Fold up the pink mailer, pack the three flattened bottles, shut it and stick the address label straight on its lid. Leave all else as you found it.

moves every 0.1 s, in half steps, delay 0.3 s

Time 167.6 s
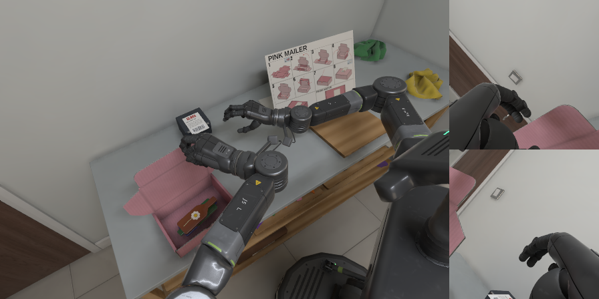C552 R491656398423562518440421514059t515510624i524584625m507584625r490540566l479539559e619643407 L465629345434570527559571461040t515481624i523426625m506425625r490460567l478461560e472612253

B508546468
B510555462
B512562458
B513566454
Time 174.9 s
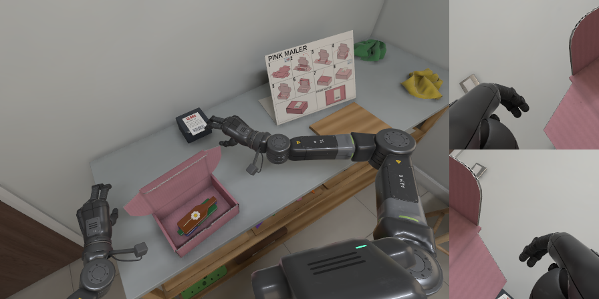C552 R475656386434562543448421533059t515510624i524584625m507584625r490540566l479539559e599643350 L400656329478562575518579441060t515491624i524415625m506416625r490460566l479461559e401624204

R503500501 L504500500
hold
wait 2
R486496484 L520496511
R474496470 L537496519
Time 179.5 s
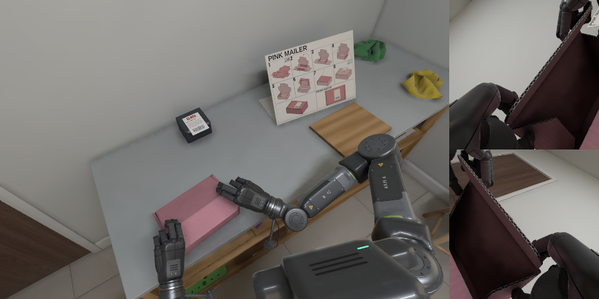C552 R482673341429531563447418480024t515529623i523570624m506567623r490540561l479540555e595649350 L442672311460531586467583455009t517462621i523433624m506442621r491460561l479460555e400644210

R513508499515488476500 L494510487479512522500t499498498i500497499m500496499e501488453
R513504501514488476500 L492504488483512521500t499495499i500503500m500500499e500482456
R515482509509492485500i500500499m500501500 L484478489488508512500t500496499i500504500m499500500e504476455
R514456518501498493500t500498500i500501499m500503500 L477454493492502501500t500499499i500502500m500497500e504470455
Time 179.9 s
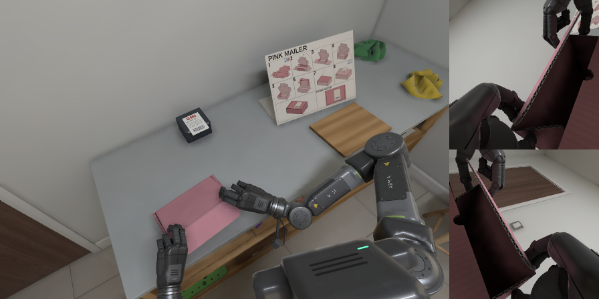C552 R484675340429534562439426471024t514529623i523570624m506566623r490540562l479540556e598647350 L442675309460534585456574449017t517465621i523427624m506439621r491460562l479460556e400643205

R506428528489506496500t500489501i500509500m500510501r500500501l500500501 L470444500489492490500t500513501i500493500m500488502r500500501l500500501e505464472
R496416530479512492500t500481502i500516501m500516502r500500502l500500502 L467454510484484479500t499524504i500482501m501480504r500500502l500500502e502460495
R488418527474514490500t501482502i501513501m500515502 L468470516479478472500t499528504i500476500m501477504e499458513
R482428519470516487500t501488501i501506501m500510502r500500502l500500502 L471480517478476470500t499523502i501478499m501481502r500500502l500500502e501458526
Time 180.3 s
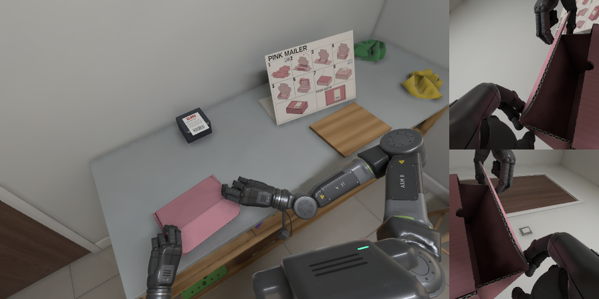C552 R486669344431539561433433467029t514528622i523574624m506569623r490540562l479540556e606639347 L438669308461540583451567444020t517465620i523426625m505435621r491460562l479460556e400637194

R480440513468518488500t501494501r500500502 L475486518476478471500i501492500r500500502e502456530
R479446507468520488500t500497500 L477488517479478472500t500507500i501502500m500495500e504454533
R477456497468520488500m500501500l501500501 L478490519479478472500t500503500i500507500l500501501
R474466485467520486500 L476494520476476471500i500505500
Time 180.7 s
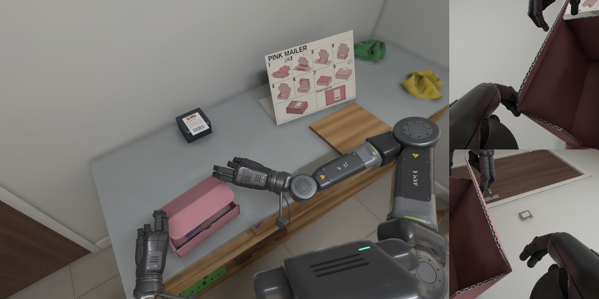C552 R484656348439553559427434485060t515510624i524586625m506584625r490540565l478539558e605630347 L432666310459557571470565430072t515493624i523401625m506411625r491460564l479460559e400631197

R470478472467518486500 L476490520476478471500
R469490461468518488500 L476492520478478470500
R468498453468518488500 L478492519478478470500i500501500
R469500450468520488500 L476494520476476471500e514454536
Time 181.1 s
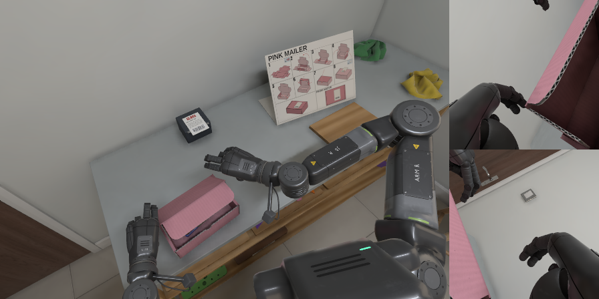C552 R479649347452570553421440508062t515508624i524586625m506586625r490540566l479539559e596616348 L427665314462575555494557418075t515498624i524407625m506409625r491460566l478461560e401622203

R468502448468518488500e418450488 L476494520476478471500e519450533
R469502450468518488500 L476496520476478471500
R466502449468518488500 L477498521476482471500
R467500451470518487500 L477502523474484470500t500499500i500501500m500501500
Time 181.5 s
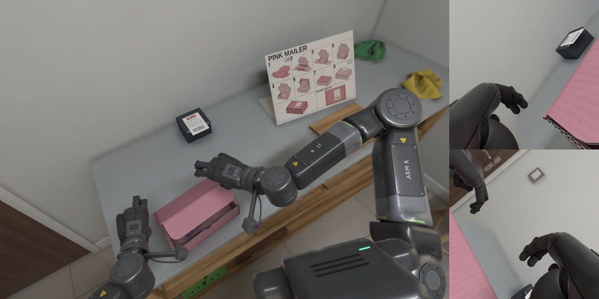C552 R473650338464584541419451530063t515508624i524586625m506586625r490540566l479539559e581606348 L423665317472588537517543411074t515498624i524408625m506409625r491460566l478461560e403614209

R470502452471518489500 L482512523474492470500
R474502457474516490500 L489522525473502473500
R478502466476512491500e453486484 L502536523476516476500
R484500474483508492500e469490490 L512544521478528481500
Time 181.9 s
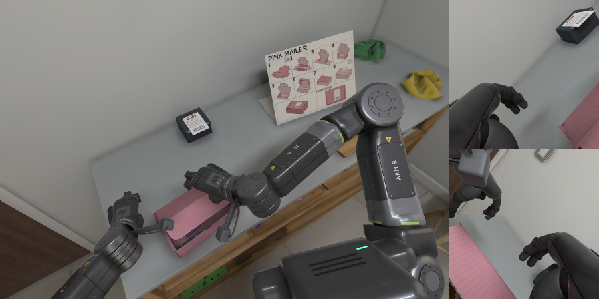C552 R467651328476594526420466549063t515508624i524586625m506586625r490540566l479539559e566598345 L418666321487597519534522409074t515498624i524409625m506409625r491460566l478461560e406607216

R493498485492506497500e482494493 L517550519483534486500
L519550518485536487500
R502498499 L518548516485534487500
L515544515486532489500
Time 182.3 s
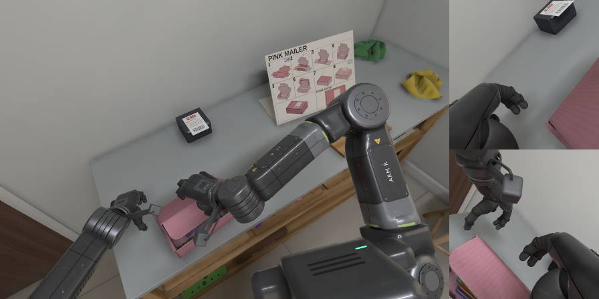C552 R463652321484598514423479560063t515508624i524586625m506586625r490540566l479539559e557595342 L419674325504600503524502403073t515497624i524409625m506409625r491460566l478461560e407608223

L513536514490528491500
L510526509493520494500
L508512503497512497500
L504502500
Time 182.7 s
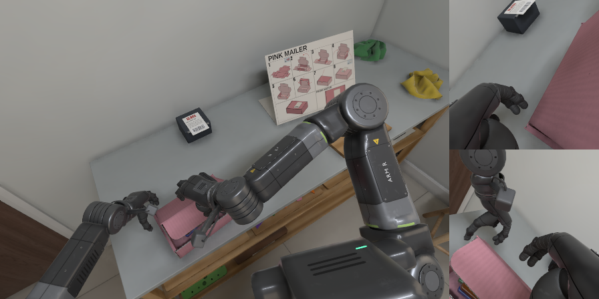C552 R463652321483598514423479560063t515508624i524586625m506586625r490540566l479539559e556595342 L422683328511599491502491400073t515497624i524409625m506409625r491460566l478461560e406617231

hold
hold
R495516504497502499500 L505510496500502500500
R490534507 L506520493
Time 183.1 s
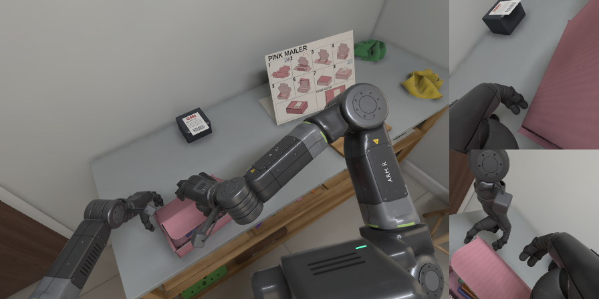C552 R463652321483598514423478560063t515508624i524586625m506586625r490540566l479539559e556595342 L423686329513598488494489401073t515497624i524409625m506409625r491460566l478461560e406621234

R496548500504502505500 L507522490500502500500
R507548490512502512500 L504510494
R513542485515500519500 L505502496
R513534490516500521500e485520507
R508530494515500519500
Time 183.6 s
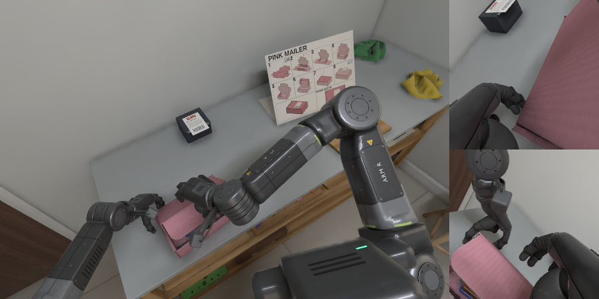C552 R461658321482597515424477561063t515508624i524586625m506586625r490540566l479539559e553599343 L424689328513598488493489401073t515497624i524409625m506409625r491460566l478461560e406623234

R505530496514500518500
R501534502510500513500
R495536509506500508500
R491534515504500505500 L502498499
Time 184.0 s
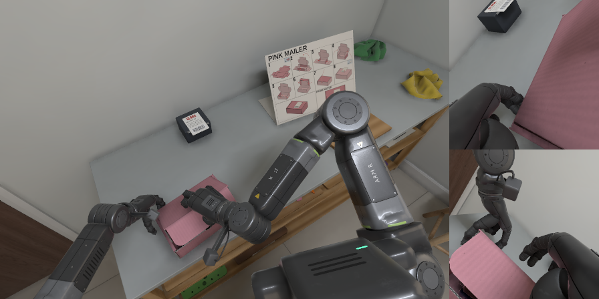C552 R463665320470592525428461558063t515507624i524586625m506586625r490540566l479539559e549603345 L424690328513598488493489401073t515497624i524409625m506409625r491460566l478461560e406623234

R491530515t501502501e489522505
R491526515e490516502 Le502496505
R492520512
R497516508t500504500
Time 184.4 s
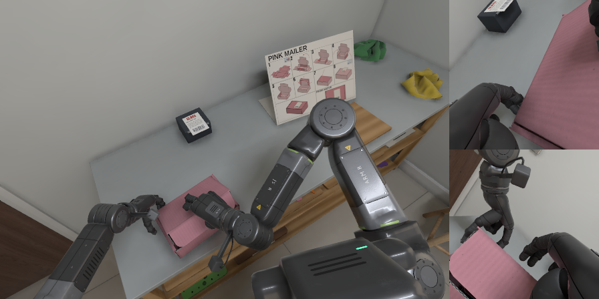C552 R462671321465589528430455556064t515506624i524586625m506586625r490540566l479539559e547608346 L424690328513598488493489401073t515497624i524409625m506409625r491460566l478461560e406623234

R501518502t500505500
R502518499503502503500t500506500
R504518498
R508514494495500494500t500506500
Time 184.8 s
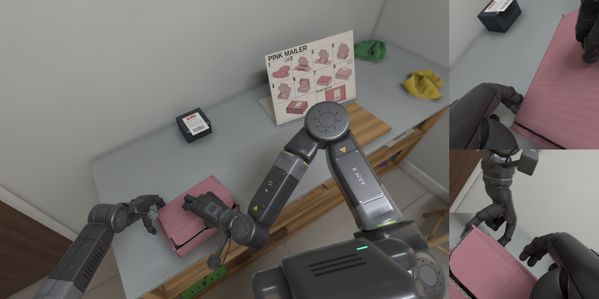C552 R460675323465589528430455556066t515505625i524586625m506586625r490540566l479539559e546611347 L424690328513598488493489401073t515497624i524409625m506409625r491460566l478461560e406622234

R510508489483500481500e507484497
R510506489476500471500
R511510486475500468500
R510514487477498473500t499498500i500497500
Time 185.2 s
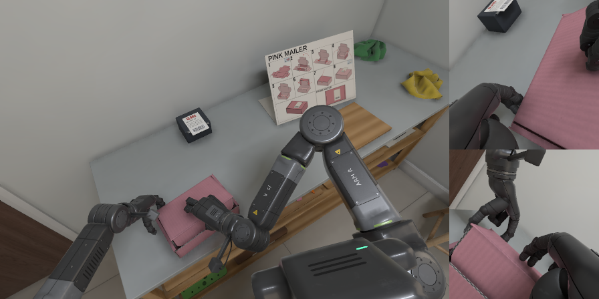C552 R461679323466590528430455556063t516508625i524586625m506586625r490540566l479539559e544613347 L424690328513598488493489401073t515497624i524409625m506409625r491460566l478461560e406622234

R508516488481500478500t499497500i500497500m501497500
R506518493486500484500m501496500
R503516497491500489500t500498500
R502510499i500501500m500496500
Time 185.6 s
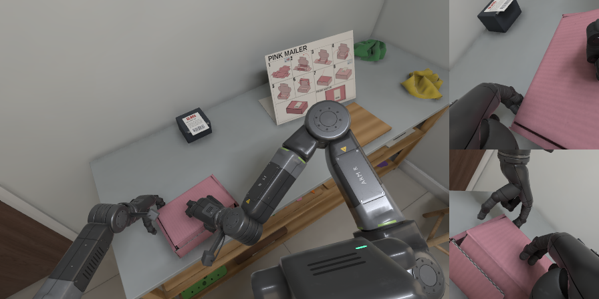C552 R463681320483598514424478561061t515511625i524587625m506588625r490540566l479539559e546609346 L424690328513598488493489401073t515497624i524409625m506409625r491460566l478461560e406622234

Ri500501500
Rm500496500
hold
hold
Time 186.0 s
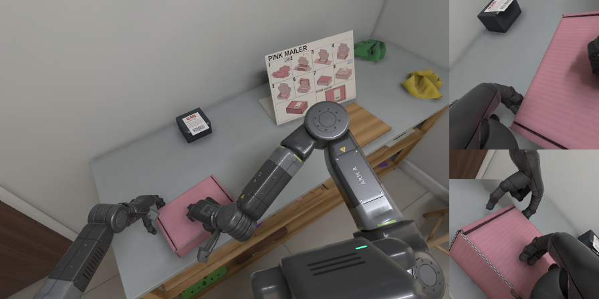C552 R464685319491599507423489563063t515508625i524585625m507587625r490540566l479539559e545610346 L424690328513598488493489401073t515497624i524409625m506409625r491460566l478461560e406622234

R504476500t500505500i500494500m500494500e507482497 L500482500t500494500i500507500m500506500
R503452507500500500500t500511500i500489500m500489500e522468495 L499466503t500488500i500512500m500511500
R503438540508504508500t500511500i500488500m500488500e539468500 L498446505t500487500i500503500m500512500
R506454576514508511500t500510500i500488500m500488500e551492512 L501442506500502500500t500488500i500497500m500512500
R507468604518510516500t500510500i500495500m500495500e557504516 L505432511499506503500t500490500m500512500
R508484610521510517500t500503500i500495500m500495500e552516518 L514440516499512503500t500491500m500511500
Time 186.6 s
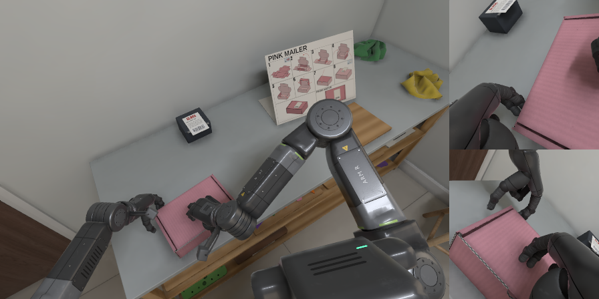C552 R464680320491599507423489562053t515512625i524580625m507581625r490540566l479539559e547607345 L424687328513598488493489401063t515492624i524414625m506415625r491460566l478461560e406621234

R508490612522510519500t500504500i500497500m500497500e548526518 L520454520499518503500t500492500m500505500
R507490613522510519500t500503499e548526518 L522462521500522504500t500498500m500503500
R508494610521510517500t501514496i499493498m499494498r500501498l500500498e540530517 L525476517498524505500t500498500
R506492611522510519500t500503499i500498499m500498499r500501500l500499500 L525480517499522507500t500499499i500503500m500502499
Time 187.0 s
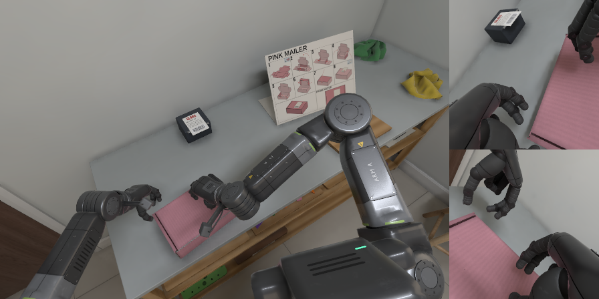C552 R465674340482596520429473565031t515524625i524569625m507570625r490540566l479539559e559608349 L425674331511599487488488401041t515477624i524412625m506431625r491460566l478461560e408616236

R508492610522510519500t501508498i499495499m500496499r500500498l500500499 L525486517498522505500t501487496i500509500m500507497r499500498l501499498
R508492610522510519500t499494502i500503501m500502501r500500501l500500501e529532511 L525486517500522504500t500498500i500505500m500500501r499500501l501500500
R506492611522510519500e519532509 L527490516500524504500i500508500m500498501
R506492611523510518500m500503501e515534509 L527490516501522506500t499505502i500510500l500500501
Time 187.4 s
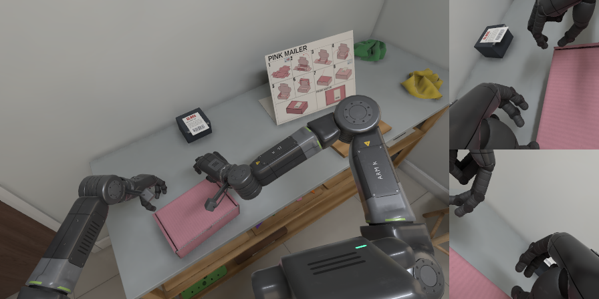C552 R465673360474591533436458565017t516532622i523564624m506565624r490540565l479539558e565612351 L429670334506599485475487404037t515475624i524412625m506433625r491460566l478461560e410616241

R505494609521510517500r500500501e509542509 L527492516499522507500i500512500m500499500
R505496609521510517500e500544509 L525492517498522505500
R503494610522510519500e497546508 L525490517498524505500t501486496i499504499m500507498r500500498l500500498
R503496610522510519500e490548507 L524490515500522504500t500501500i500501500m500500501r501500500l501500500
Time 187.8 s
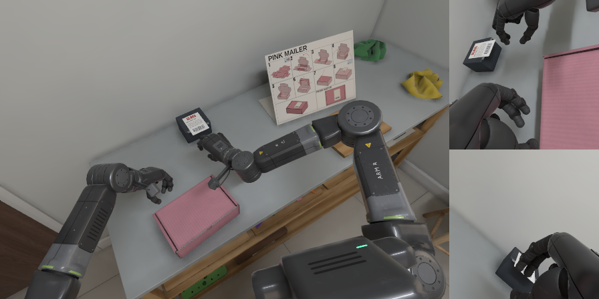C552 R466671386465580549448440561025t515527624i523567625m506567625r490540566l479539559e571621353 L434668338499599484459485410028t515472624i524425625m506433625r490460566l479461560e415616248

R502498608522510519500e480548504 L526490515500522504500t500499500i500501500m500501500
R502500608522508519500e471552504 L526490515500522504500t499508502i501503501m500496501r500500501l500500501
R502502602521508517500e461552502 L524490514500522504500m500498500
R502504593520508515500e456552500 L521492513500520504500i500502500
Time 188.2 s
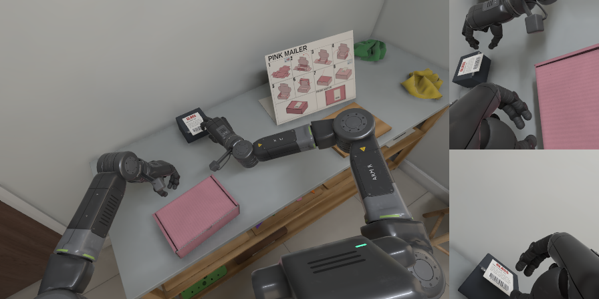C552 R467670406461569560458428556025t515527624i523567625m506567625r490540566l479539559e570627354 L438667341494598483448483417017t516465622i523431625m506437624r490460565l479461559e418616253

R498500573517508514500e455542496 L517492510500516504500
R498498555512506512500 L514494507499512503500
R500496529
hold
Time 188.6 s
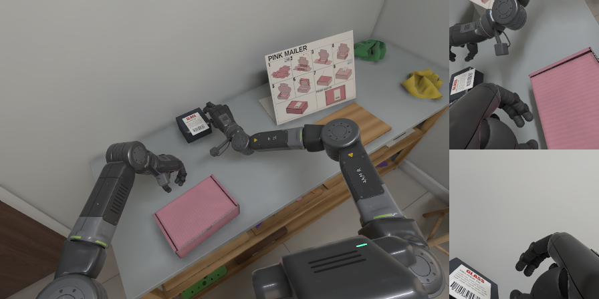C552 R467671427458556571469417547025t515527624i523567625m506567625r490540566l479539559e564636355 L442665345488598484437481425024t515473624i524433626m506433625r490460566l478461560e422616259

L500498496
hold
hold
hold
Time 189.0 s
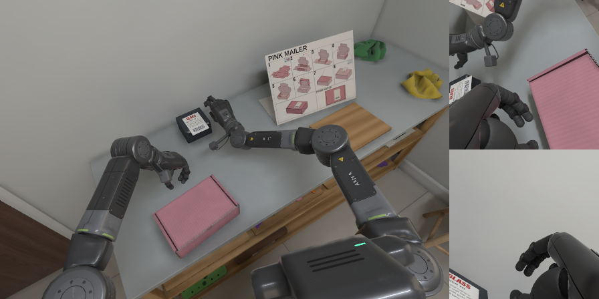C552 R467671435457550575475414544025t515527624i523567625m506567625r490540566l479539559e560641354 L444665346486598485433479429025t515473624i524433625m506433625r490460566l478461560e425617261

hold
R497494497 L500498496
L499498494
hold
hold
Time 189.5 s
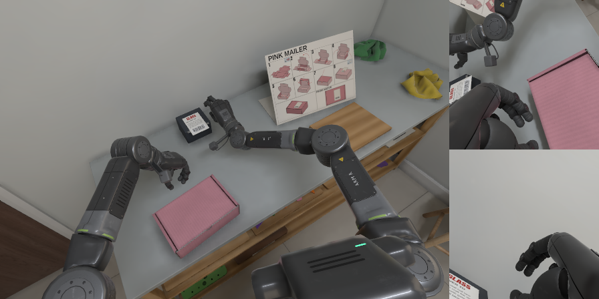C552 R467671435457550575475414544025t515527624i523567625m506567625r490540566l479539559e560641354 L444665346486598484433479429025t515473624i524433625m506433625r490460566l478461560e425617261

hold
B499501500
B496509499
B489522498
R496494491502500499500 B482536496
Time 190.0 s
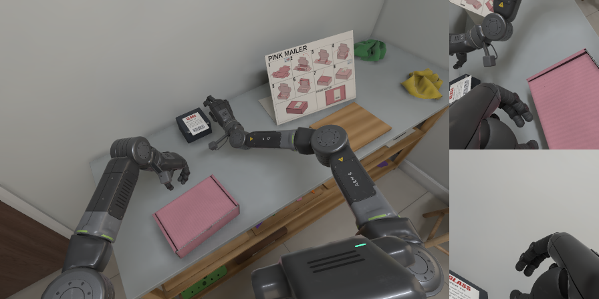C552 R467671435457550575475414544025t515527624i523567625m506567625r490540566l479539559e560641354 L444665346486598485433479429025t515473624i524433625m506433625r490460566l478461560e424617261

R493488485 B478543496
B479543496
B483534497
B490520498
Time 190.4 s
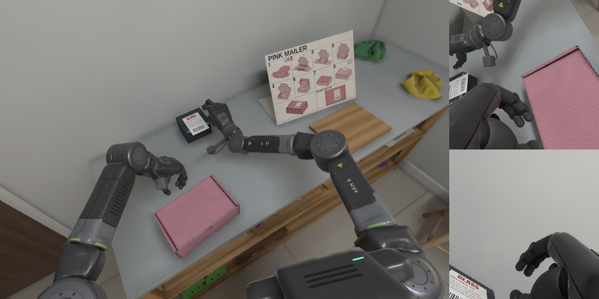C552 R464672429457550575475414544025t515527624i523567625m506567625r490540566l479539559e557640346 L441665339486598484433479429025t515473624i524433625m506433625r490460566l478461560e420617253

hold
hold
L503498503
L499494494501500502500
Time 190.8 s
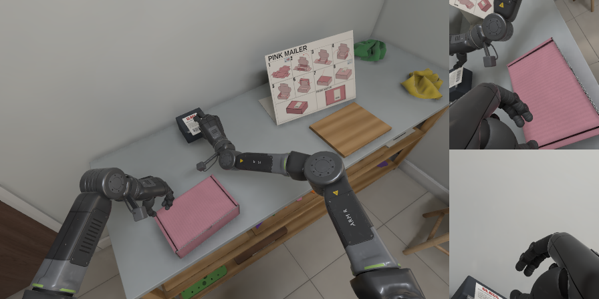C552 R458670413458550576475413543025t515527624i523567625m506567625r490540566l479539559e550641332 L434665324487598485432480429025t515473624i524433625m506433625r490460566l478461560e414617241

hold
hold
hold
L500500500
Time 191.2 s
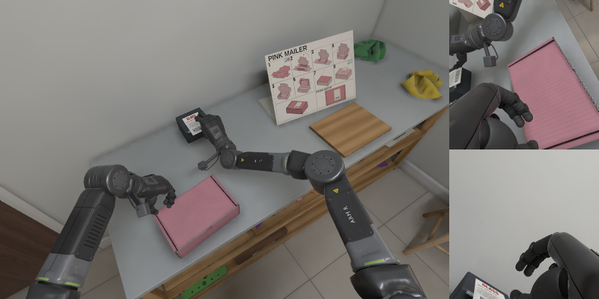C552 R459671415458550576476413544025t515527624i523567625m506567625r490540566l479539559e551641332 L435665326486598485432479430025t515473624i524433625m506433625r490460566l478461560e414616241

hold
hold
R500500496
R500520496
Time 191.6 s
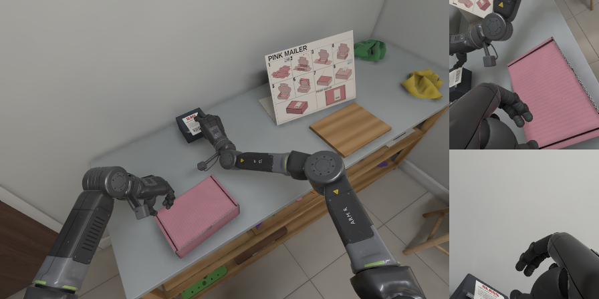C552 R459671414458550576476413544025t515527624i523567625m506567625r490540566l479539559e550641332 L435665325486598485432479430025t515473624i524433625m506433625r490460566l478461560e414617241

R502544495t500501500i500501500
R500554496i500499500m500499500
R499546498i500498500m500498500
R497534503t501504499i500499500
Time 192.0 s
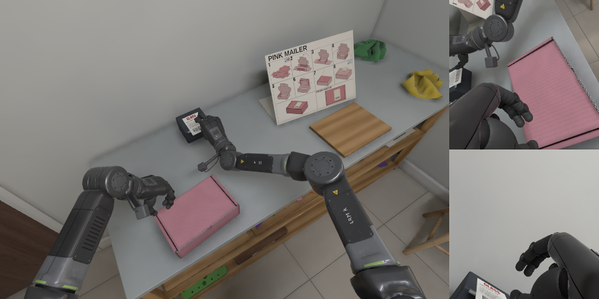C552 R459673414458550576476413544025t515527624i523567625m506567625r490540566l479539559e550641332 L435665325485598485432479430025t515473624i524433625m506433625r490460566l478461560e414617241

R496528506t500502500i500499500
R490518513t500502500e465516491
R488510516t501505499i500497499m500497499r500500498l500500499
R489500516t500503500i500496500m500495500r499500500l500500501
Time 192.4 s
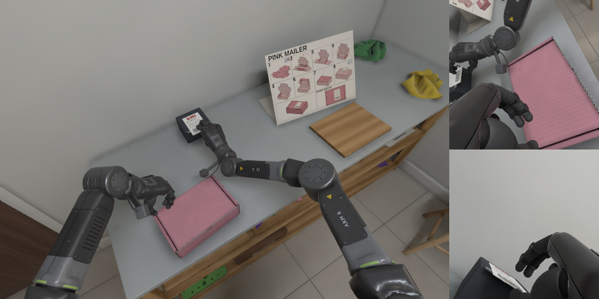C552 R459683415458550576476413544022t515529624i523566625m506566625r490540566l479539559e548648331 L435665325485598485432479430025t515473624i524433625m506433625r490460566l478461560e414617241

R493498510t500503500r500500501
R497496503t500502501i500497501m500496501r500500501l500500501
Rt500503500i500496500m500496500
Rt500503500i500495500m500495500
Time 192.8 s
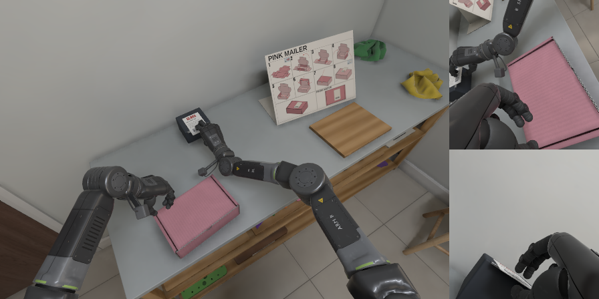C552 R456685418458550576475413544014t515533624i523562625m506561625r490540566l478539560e542651330 L435665325486598485432479430025t515473624i524433625m506433625r490460566l478461560e414617241

Rt500504500i500495500m500495500
R499496498t500504500i500495500m500495500
Rt500504500i500495500m500495500
Rt500504500i500494500m500498500
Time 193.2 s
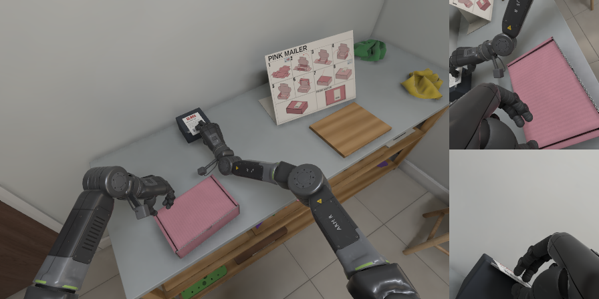C552 R456685419458550576476413544007t515536624i523558625m506557625r490540566l478539560e541651330 L435665325485598485432479430025t515473624i524433625m506433625r490460566l478461560e414617241

Rt500503499i500499499m500498499l501500499
R499490498t501509496i499497498m499496497r500500497l501500498
R499482498t501514494i498495497m499494496l501500497
R499472498r500500497
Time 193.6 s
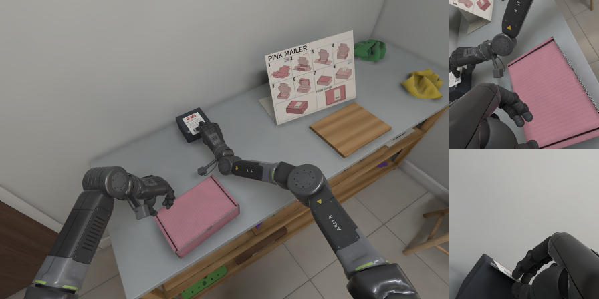C552 R456685419458550576476413544001t515537625i524553626m507554626r490540566l478539560e541651329 L435665325485598485432479430025t515473624i524433625m506433625r490460566l478461560e414617241

R499468498t501511496i499494497m500493497r500500497l501500497
R500456500r500500497
R501446497r500500497l500500498
R508426483t501509497r500500497l500500498e528452509
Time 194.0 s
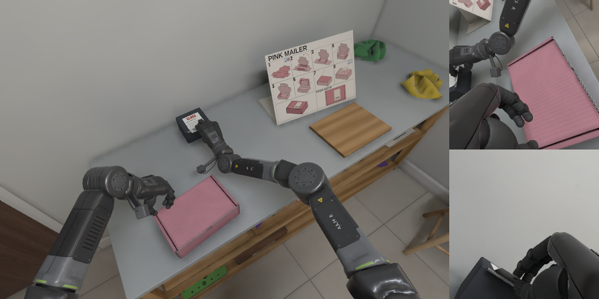C552 R456682419458550576475413544000t515541623i523553625m506553625r490540563l479539557e541650330 L435665325486598485432479430025t515473624i524433625m506433625r490460566l478461560e414617241

R518412466500498500500e551438512
R532424440500496500500r500501497l500501498e577442511
R545450419500492500500e590456506
R552476405500490500500e595472502
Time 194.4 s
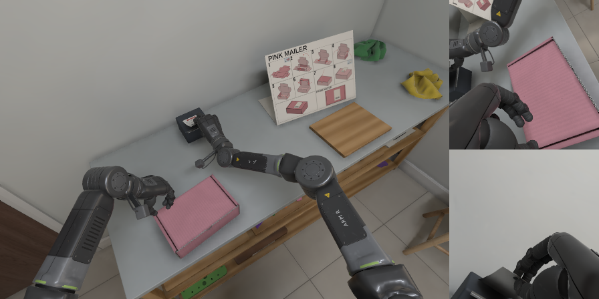C552 R456671418458550576476413544000t515541623i524553624m507552625r490540560l479539554e545644331 L435665325486598485432479430025t515473624i524433625m506433625r490460566l478461560e414617241

R553486402500490500500r499501499l500501498e588478496
R550498397500490500500e580490493
R543496395500490500500
R533496393500492500500r500501499l500501500
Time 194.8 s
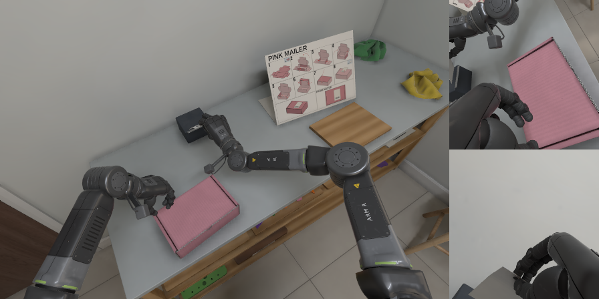C552 R465662402454550574474413542000t515541623i524553624m507552625r490541557l479540552e562634333 L435665325485598485432479430025t515473624i524433625m506433625r490460566l478461560e414616241

R521498390500494500500e538500492
R504500386500496500500e512498497
R491500386e490500502
R480502386e468504508
